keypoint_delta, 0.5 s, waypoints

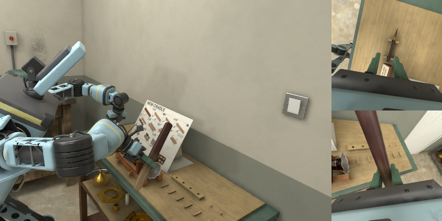R -18 514 891, 78 63 3, 40 -46 -79, 22. L -291 605 1481, -27 95 18, 76 9 65, 34. Base. Camera 1487, 2 30 95, 100 -7 0

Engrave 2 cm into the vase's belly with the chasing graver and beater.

R500500500508490483491510518 L481540518504487533501496536 B500500500
